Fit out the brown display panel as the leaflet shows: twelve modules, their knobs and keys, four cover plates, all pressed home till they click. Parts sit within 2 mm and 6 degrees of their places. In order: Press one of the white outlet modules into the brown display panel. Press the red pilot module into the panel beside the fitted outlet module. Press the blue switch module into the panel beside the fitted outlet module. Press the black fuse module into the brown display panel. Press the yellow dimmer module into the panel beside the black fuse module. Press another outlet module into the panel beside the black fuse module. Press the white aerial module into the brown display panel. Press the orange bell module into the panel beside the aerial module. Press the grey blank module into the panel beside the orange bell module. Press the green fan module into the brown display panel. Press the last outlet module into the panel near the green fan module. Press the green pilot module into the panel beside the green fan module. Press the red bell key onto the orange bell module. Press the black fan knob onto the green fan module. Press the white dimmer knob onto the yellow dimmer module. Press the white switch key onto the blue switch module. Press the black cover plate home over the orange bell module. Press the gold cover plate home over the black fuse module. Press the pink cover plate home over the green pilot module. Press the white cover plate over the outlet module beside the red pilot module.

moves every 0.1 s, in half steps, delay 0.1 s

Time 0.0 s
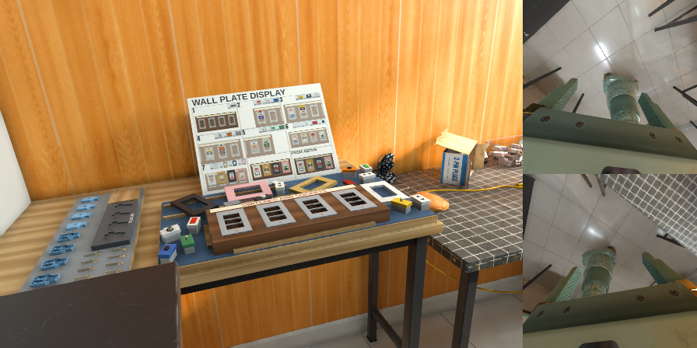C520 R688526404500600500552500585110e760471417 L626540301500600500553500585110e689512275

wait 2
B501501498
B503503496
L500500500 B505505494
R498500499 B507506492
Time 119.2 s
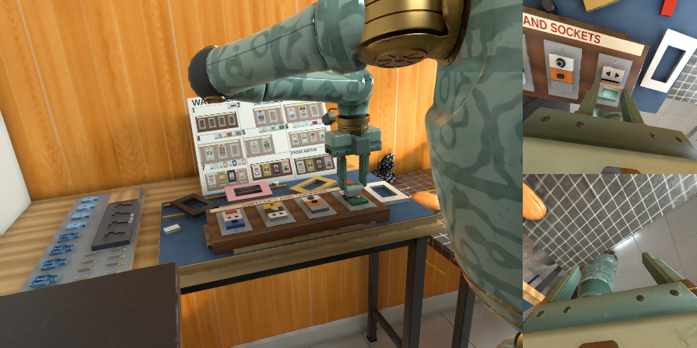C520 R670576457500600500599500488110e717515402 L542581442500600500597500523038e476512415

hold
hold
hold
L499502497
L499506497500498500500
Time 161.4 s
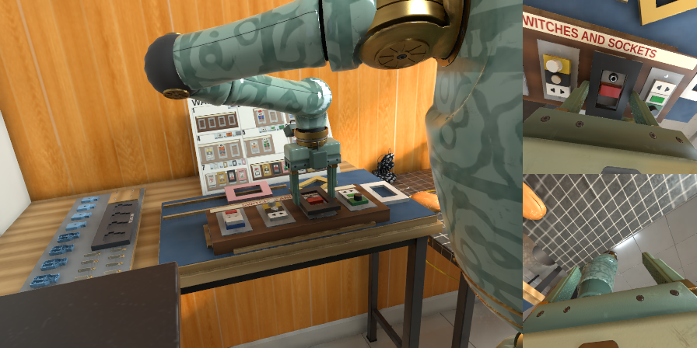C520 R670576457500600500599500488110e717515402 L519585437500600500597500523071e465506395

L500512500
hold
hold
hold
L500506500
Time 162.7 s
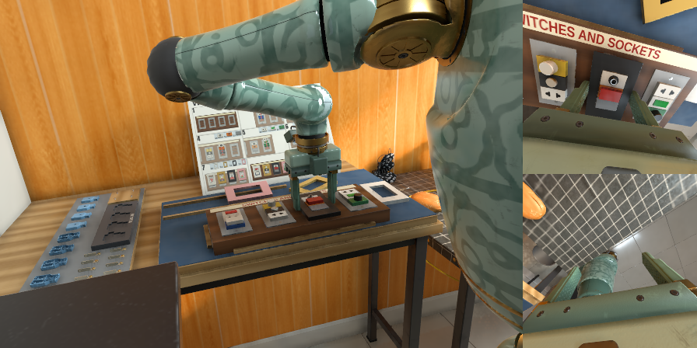C520 R670576457500600500599500488110e717515402 L519588437500600501597500523071e465507396

hold
hold
hold
L500500500
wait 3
L500500500500500500510
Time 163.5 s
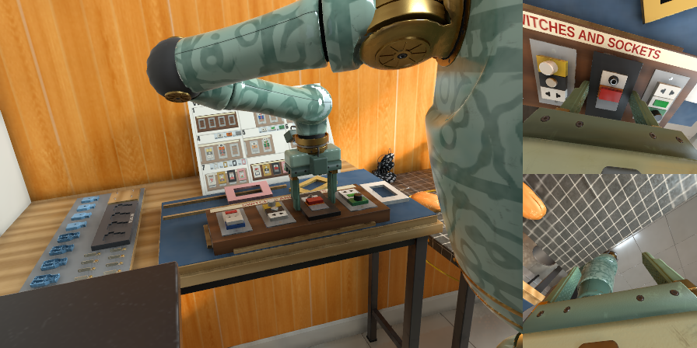C520 R670576457500600500599500488110e717515402 L519588437500600501597500523071e465507396

hold
hold
hold
L501496498
L500476500500502500500
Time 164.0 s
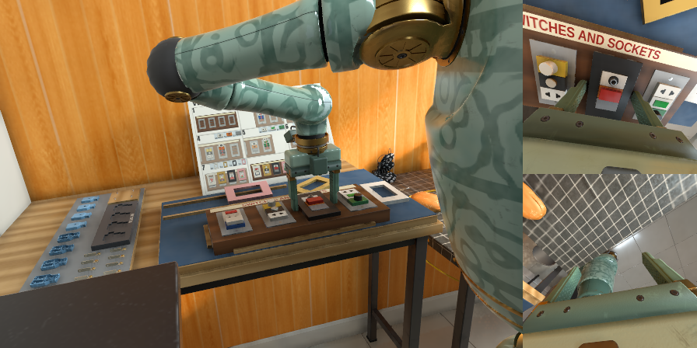C520 R670576457500600500599500488110e717515402 L519588437500600501597500523081e465507396

L500452504500504500500
L504454533500522500500
L508470568500546500500
L511488591499560502500
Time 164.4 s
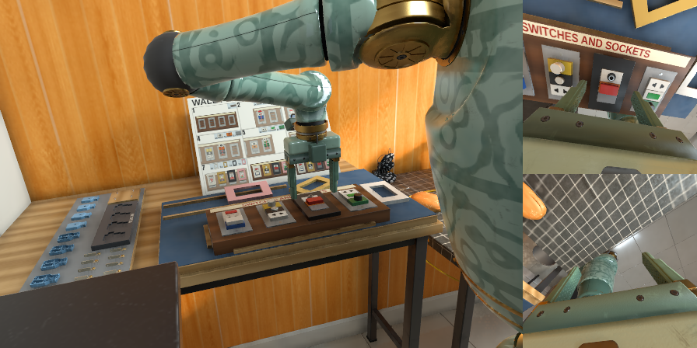C520 R670576457500600500599500488110e717515402 L519580439500600501599500516081e465506396

L513502596499564502500
L512512593500564500500
L510516592503564499500
L511522591502562501500
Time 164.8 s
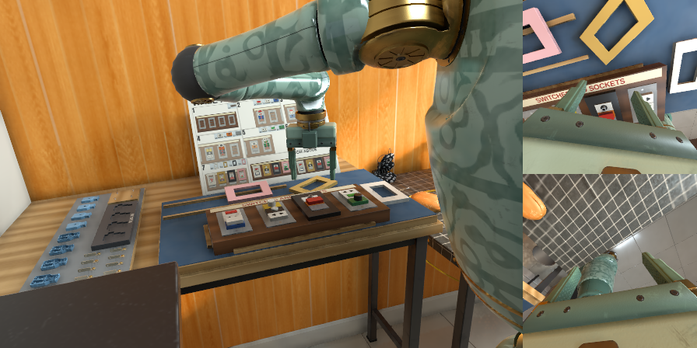C520 R670576457500600500599500488110e717515402 L522580459500600500596500470081e472511409

L510526588502560501500
L510530573502550501500
L506532552502536501500
L502526527502520501500
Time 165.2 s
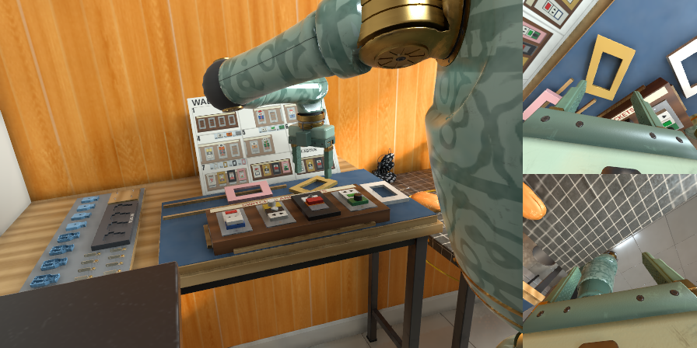C520 R670576457500600500599500488110e717515402 L524585478500600499574499433081e482518420

L499518509
L499512502
L500506500503500499500
hold
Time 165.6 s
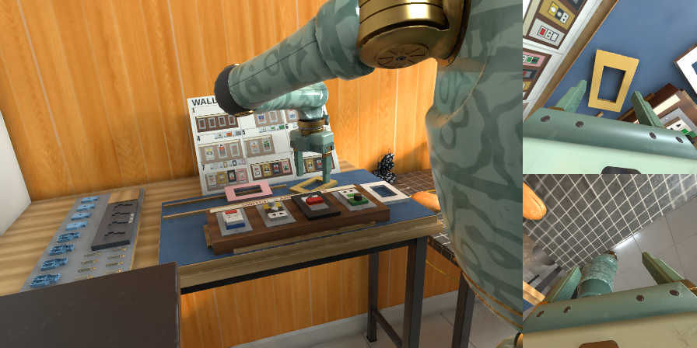C520 R670576457500600500599500488110e717515402 L524589482500600500568500427081e486520422

hold
hold
L499512497
L501524498
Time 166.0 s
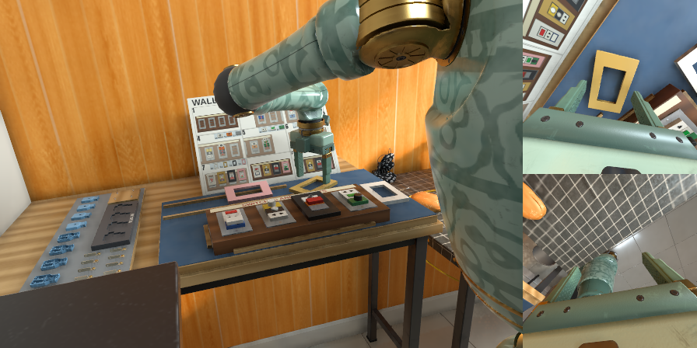C520 R670576457500600500599500488110e717515402 L525589482500600501568500426081e485521422

L501526498
L501518498
L498508499
hold
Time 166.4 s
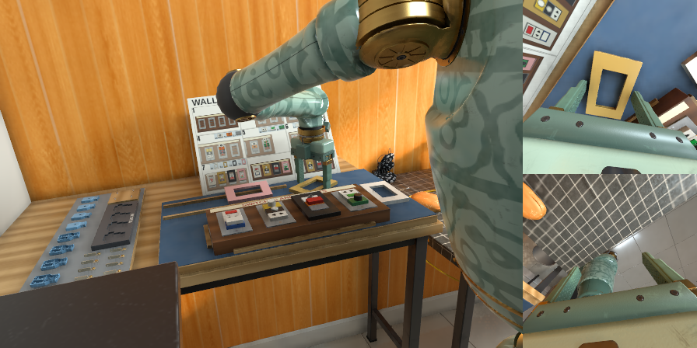C520 R670576457500600500599500488110e717515402 L525594482500600501568500426081e486523422

hold
L501500498
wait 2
L500498500500500500479
hold
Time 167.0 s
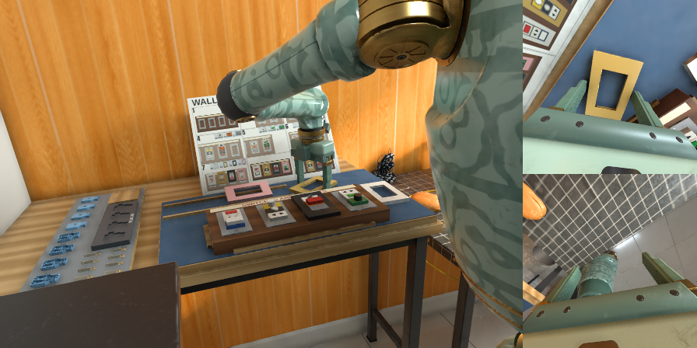C520 R670576457500600500599500488110e717515402 L525595481500600501568500426078e486523422

hold
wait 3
L499484497
L497456493500496500500
L482438471500482500500
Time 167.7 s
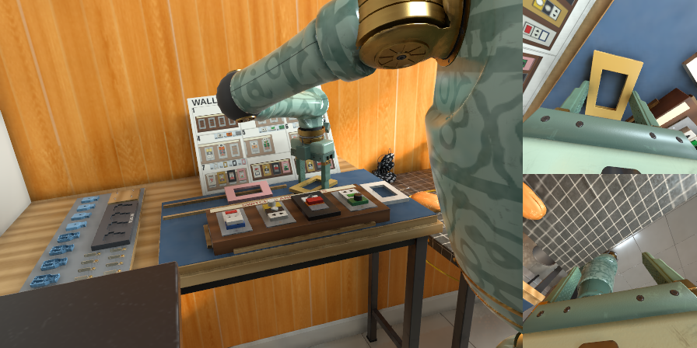C520 R670576457500600500599500488110e717515402 L525593481500600501568500426071e486522422

L463432434500462500500
L449442406500446500500
L441456395498436499500
L441472392497434498500
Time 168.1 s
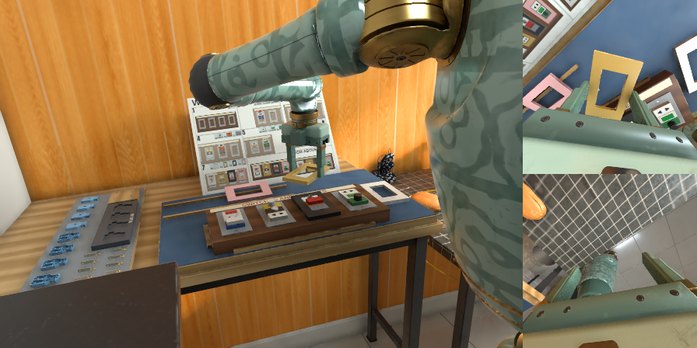C520 R670576457500600500599500488110e717515402 L518580469500600502584501446071e474513412

L442480393497436498500
L441488392498436499500
L441498392498436499500
L450510408498444499500
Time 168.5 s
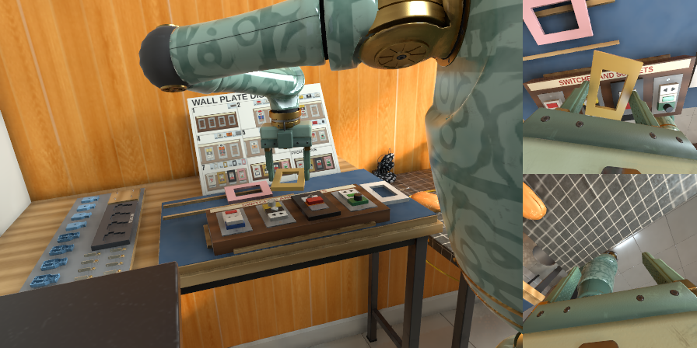C520 R670576457500600500599500488110e717515402 L505576447500600502600500491071e463501391

L464522432497460501500
L479526462497476501500
L491522483
L499516495500498500500
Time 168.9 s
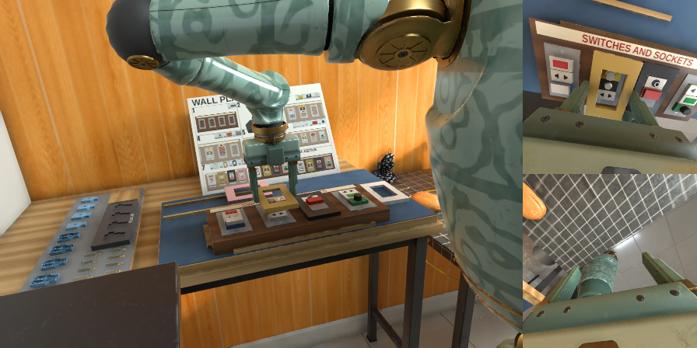C520 R670576457500600500599500488110e717515402 L497580432500600501597500522071e460493378

L500512500
L500508500
L500504500
L500502500
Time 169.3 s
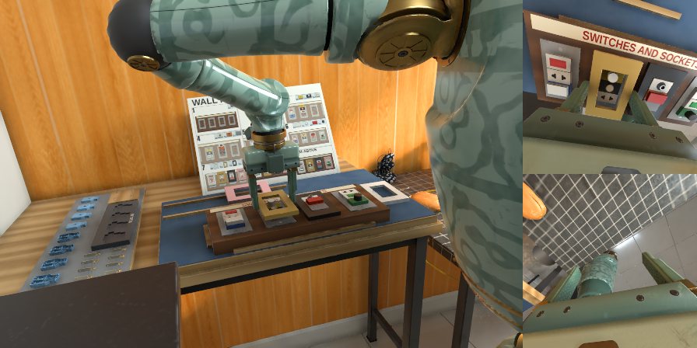C520 R670576457500600500599500488110e717515402 L497583431500600500597500523071e460494379

hold
hold
L498502499
L498506499
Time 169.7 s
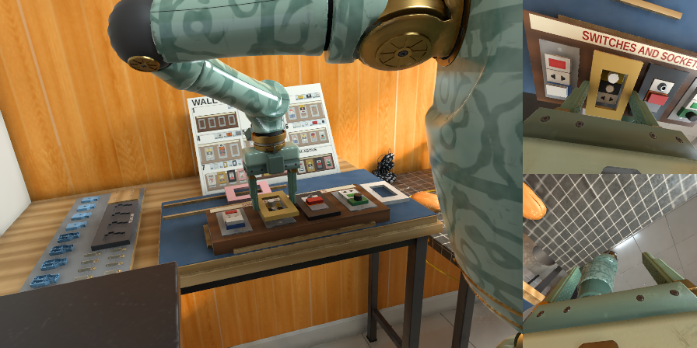C520 R670576457500600500599500488110e717515402 L497583431500600501597500523071e460494379

L500510500
L501514498
L501514498
L500510500
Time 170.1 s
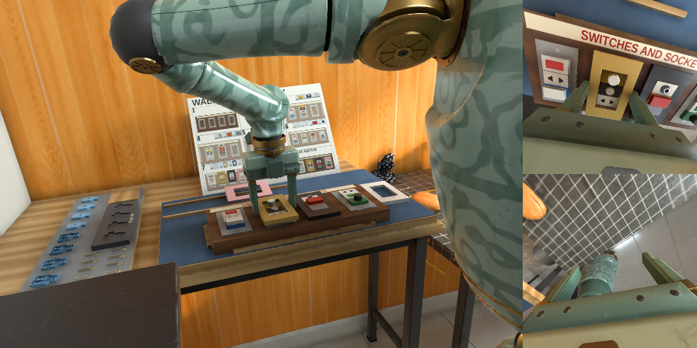C520 R670576457500600500599500488110e717515402 L497586431500600500597500523071e460495380

L500506500
hold
hold
hold
L501506498
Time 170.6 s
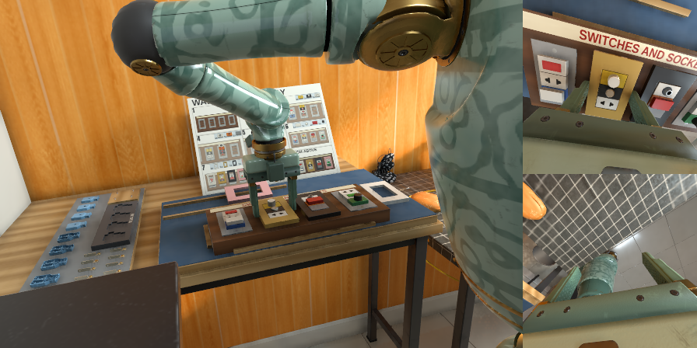C520 R670576457500600500599500488110e717515402 L497587431500600500597500523071e460496380

L501514498
L501520498
L501528498
L501530498
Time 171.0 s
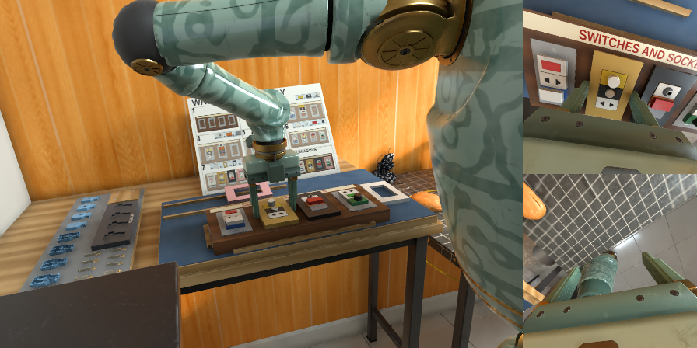C520 R671576457500600500599500488110e717515402 L497588431499600501597500523071e460496381

L501526498
L501516498
L501506498
L501504498
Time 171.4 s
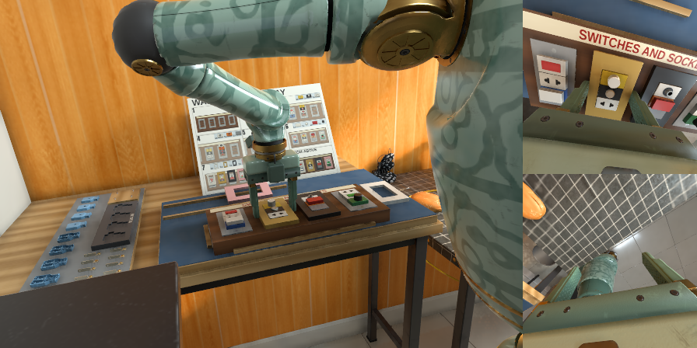C520 R670576457500600500599500488110e717515402 L497588431499600501597500523071e460496381

hold
hold
hold
L500500500500500500500
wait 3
L500500500500500500510
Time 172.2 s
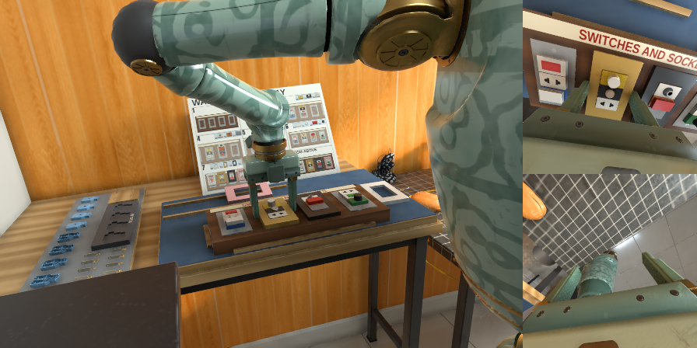C520 R670576457500600500599500488110e717515402 L497588431499600501597500523071e460496381

hold
L501502498
L501502498
hold
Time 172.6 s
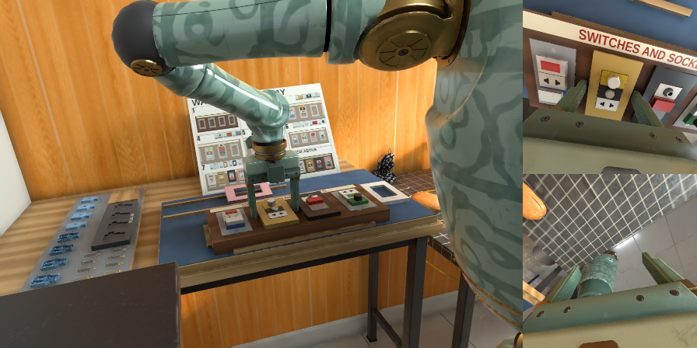C520 R670576457500600500599500488110e717515402 L497588431499600501597500523081e460496381

hold
L500496500
L499478502499498497500
L497456505499494497500
L491458523500474500500
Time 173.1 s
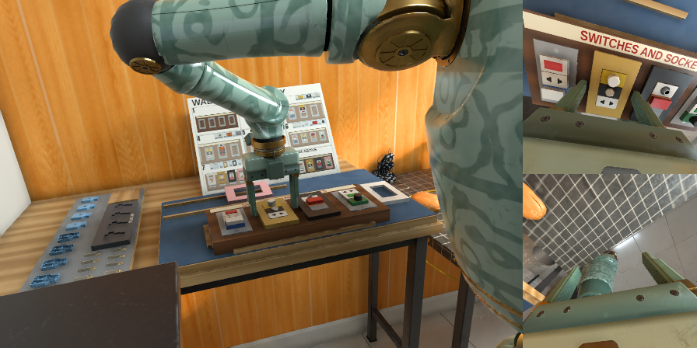C520 R670576457500600500599500488110e717515402 L497585432500600501597499524081e460495380

L482474545499452502500
L479488559500440500500
L479494562500436500500
L479498559500438500500
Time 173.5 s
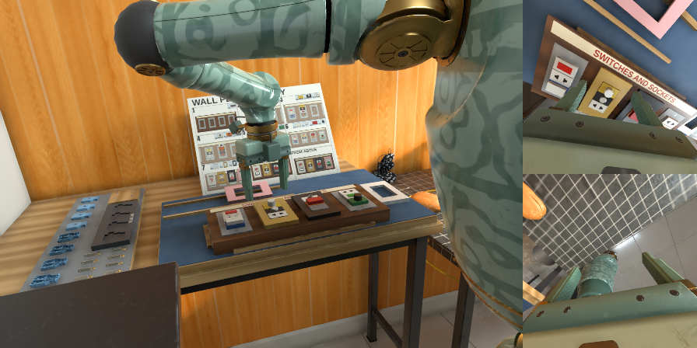C520 R670576457500600500599500488110e717515402 L493579442500600501582499557081e461496382

L476500560500438500500
L478502561503436499500
L478504564508436498500
L478504564511438497500
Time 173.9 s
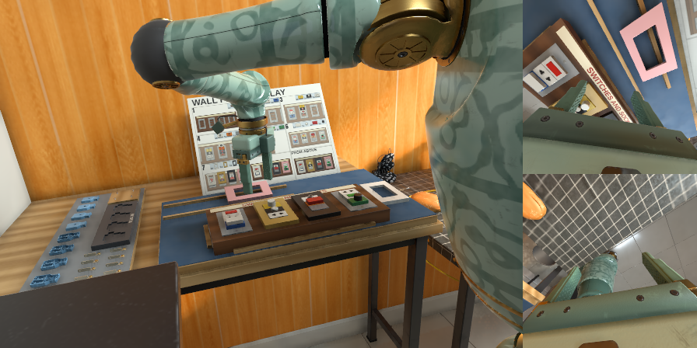C520 R670576457500600500599500488110e717515402 L488580455501600502546498589081e462501389

L476504563514438497500
L476508563515438498500
L478512561516440500500
L481514551513450501500
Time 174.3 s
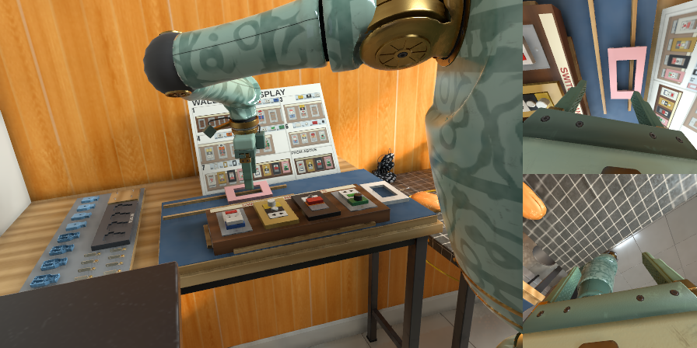C520 R670576457500600500599500488110e717515402 L483581469501599511501489599081e465505395

L485516537511464502500
L493516519508480502500
L497516505
L500510500
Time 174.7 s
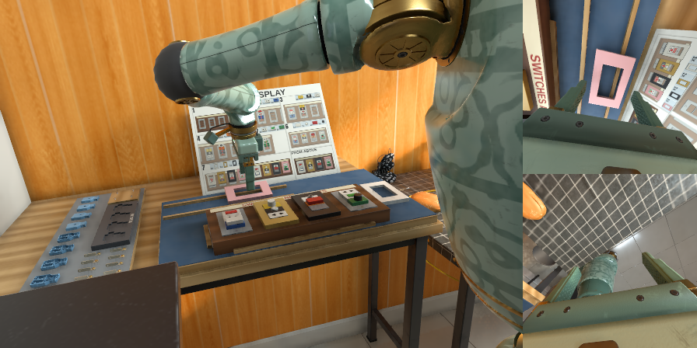C520 R670576457500600500599500488110e717515402 L481585476496598517478482596081e467509399

L500504500
L501502498500500500500
hold
hold
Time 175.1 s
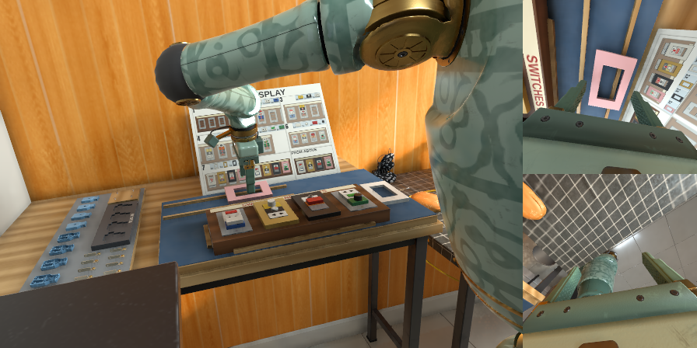C520 R670576457500600500599500488110e717515402 L481586476496598517478482596081e467509399

L499516502
L498532503
L498532503
L498522503
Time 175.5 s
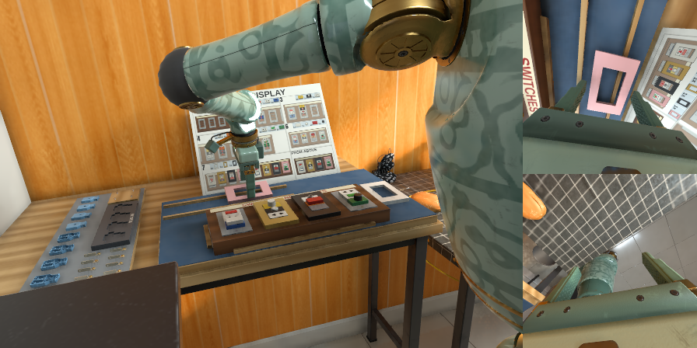C520 R670576457500600500599500488110e717515402 L480590476496598517478482596081e467511400

L499510502
hold
L501500498
hold
L500500500500500500479
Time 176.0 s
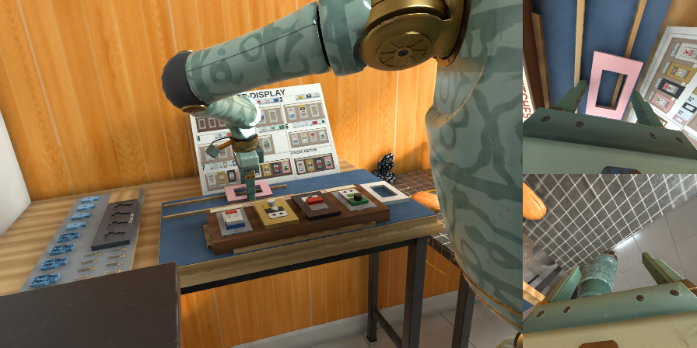C520 R670576457500600500599500488110e717515402 L480593477496598518478482596081e468513401

hold
hold
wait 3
L501494498497500501500
L508476491487506499500e503488511
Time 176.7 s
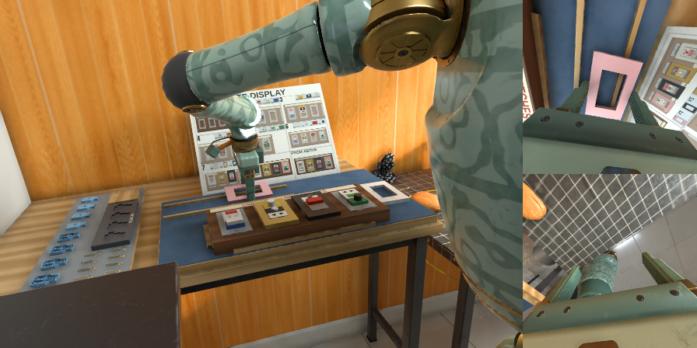C520 R670576457500600500599500488110e717515402 L480593477496598517478482596071e468513401

L522458483477514496500
L546456469476532497500
L572462457482552499500
L584468450491562499500
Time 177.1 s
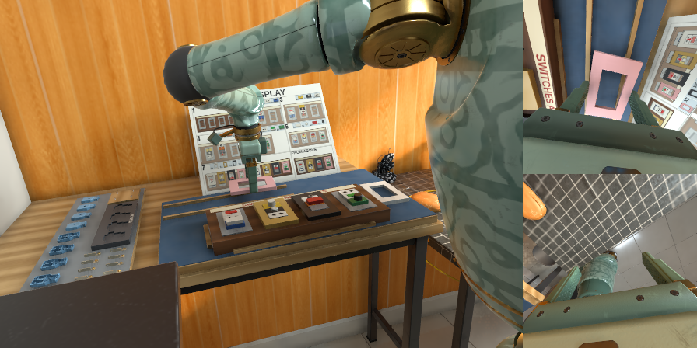C520 R670576457500600500599500488110e717515402 L485586473499600505490495599071e469510403

L588472450496564500500
L588476450498564499500
L587480452498564499500
L587482452498564499500
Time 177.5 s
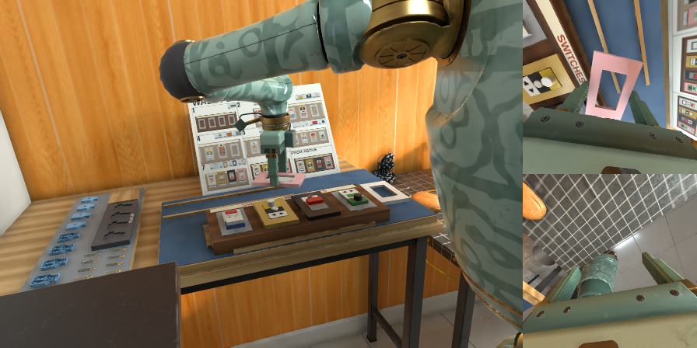C520 R670576457500600500599500488110e717515402 L504580463499600501536499593071e468509402

L588482450498564499500
L588484450498564499500
L587488452500562500500
L584494452500562500500
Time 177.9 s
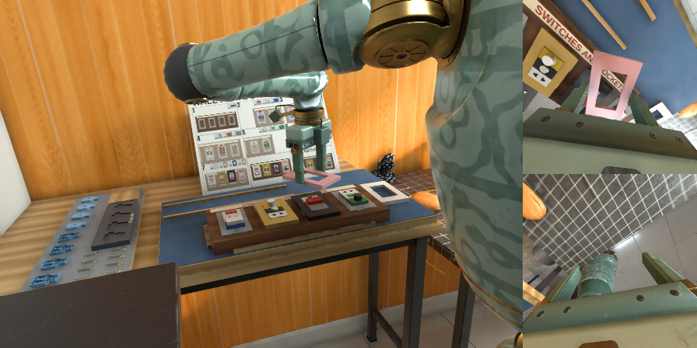C520 R670576457500600500599500488110e717515402 L522577453500600501575500567071e469510404

L580500455498560499500
L564510463498546499500
L543518475500532500500
L523520486500516500500
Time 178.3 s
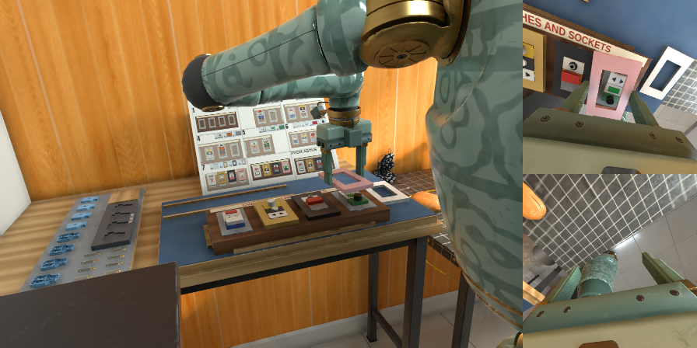C520 R670576457500600500599500488110e717515402 L539577444499600501595500530071e475515411

L508518495
L500514500
L498510499
L500506500501500498500
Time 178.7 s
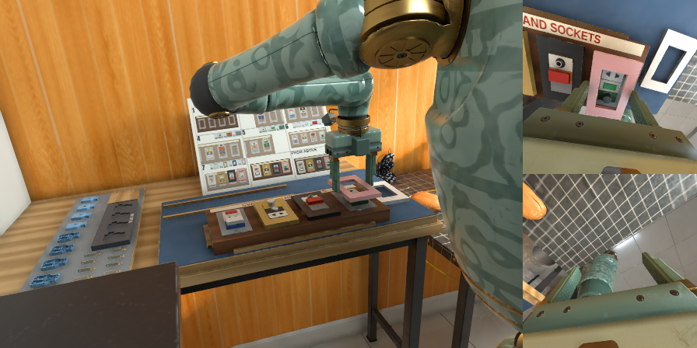C520 R670576457500600500599500488110e717515402 L542581442499600500597500523071e476518412

L500502500
hold
hold
L501504498
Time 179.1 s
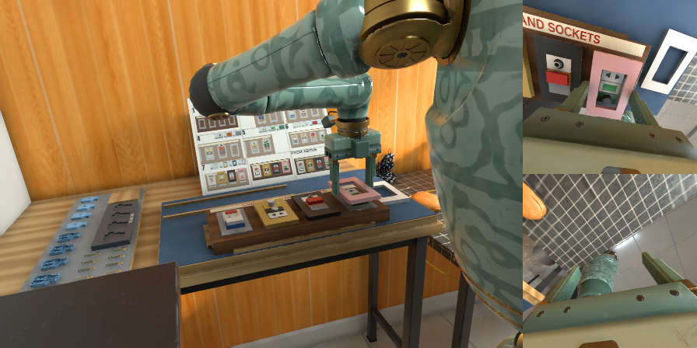C520 R670576457500600500599500488110e717515402 L542582442500600501597500523071e476519412

L501510498
L500514500
L500514500500502500500
L501512498
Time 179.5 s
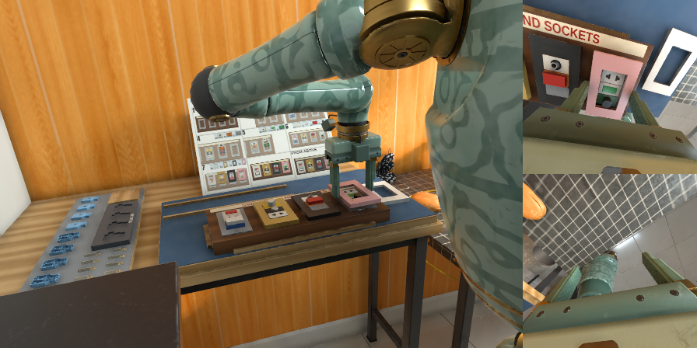C520 R670576457500600500599500488110e717515402 L542585442500600501597500523071e477520412

L501510498
L500506500
hold
hold
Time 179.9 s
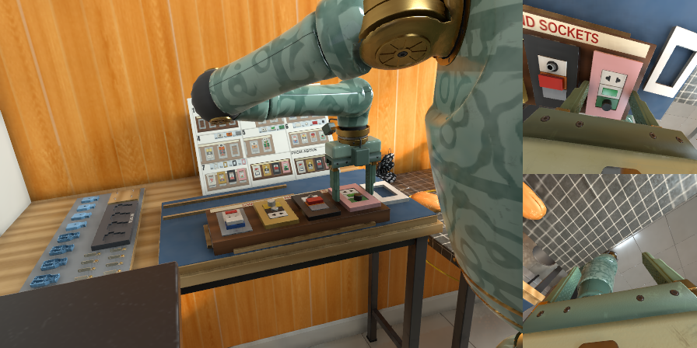C520 R670576457500600500599500488110e717515402 L542587442500600501597500523071e477521412

L500508500
L500514500
L501520498
L501526498
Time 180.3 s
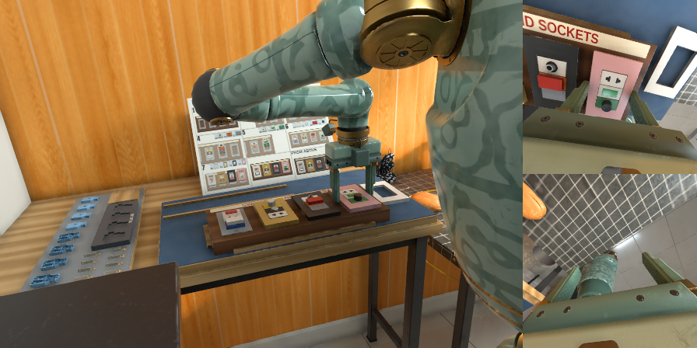C520 R670576457500600500599500488110e717515402 L542587442500600501597500523071e477521412

L501528498
L500526500498500499500
L500516500
L500506500
L500504500
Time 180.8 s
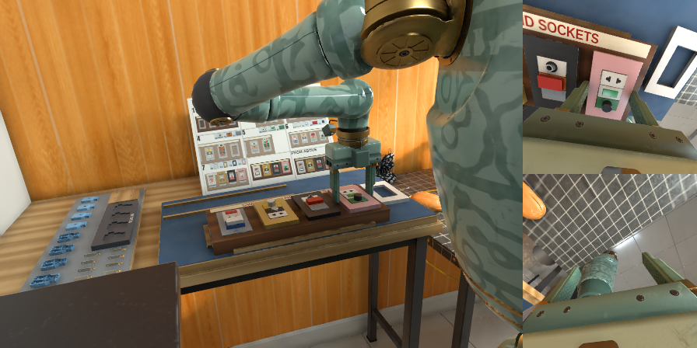C520 R670576457500600500599500488110e717515402 L541587442500600501597500523071e477521412

hold
hold
hold
L500500500500500500500
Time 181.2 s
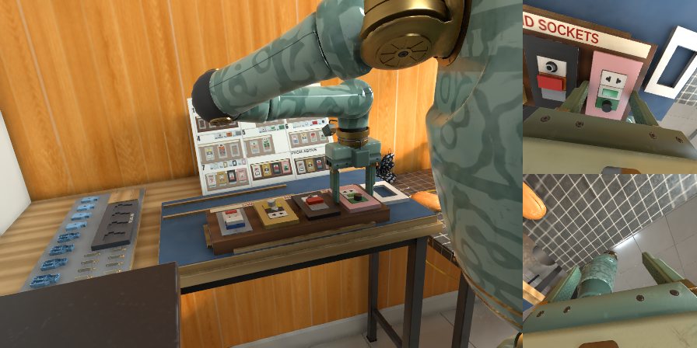C520 R670576457500600500599500488110e717515402 L541587442500600501597500523071e477521412

hold
hold
hold
L500500500500500500510
hold
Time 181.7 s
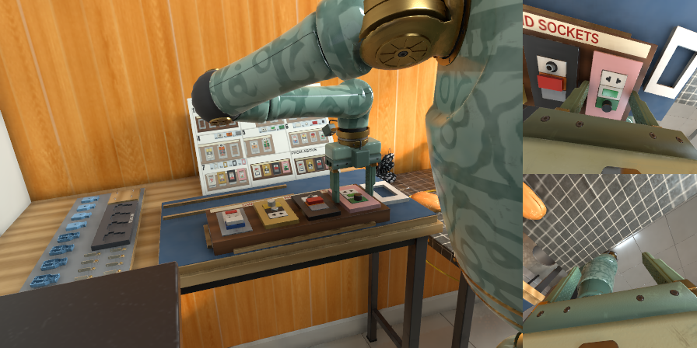C520 R670576457500600500599500488110e717515402 L541587442500600501597500523071e477521412

L500502500498500499500
hold
L501500498
L501498498
L501496498
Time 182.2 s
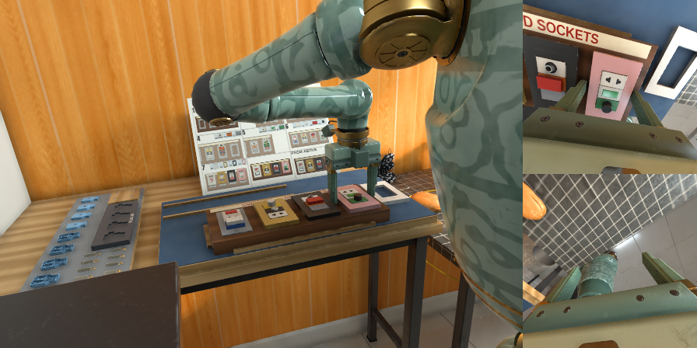C520 R670576457500600500599500488110e717515402 L542588442500600500597500523081e477521412

L502476501
L504450505
L530450532
L564468564500504500500
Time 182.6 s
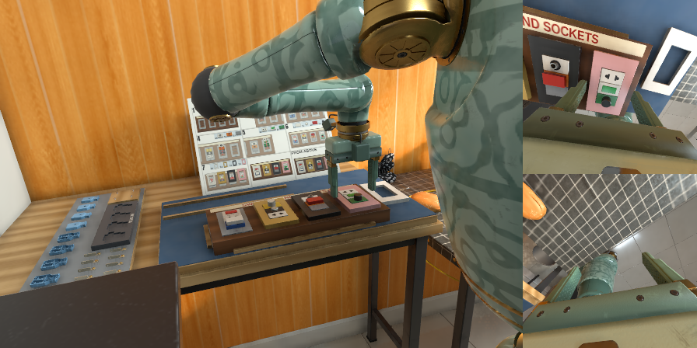C520 R670576457500600500599500488110e717515402 L542582442500600501597500523081e477519412

L587494585
L590514587500504500500
L572528566502504501500
L550534546502504501500
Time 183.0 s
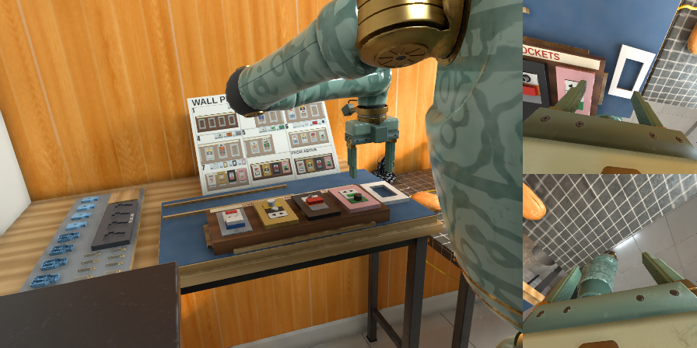C520 R670576458500600500599500488110e717515402 L558580459500600500598500520081e493522428

L523528523
L508520507
L500512500
L501506498501500498500
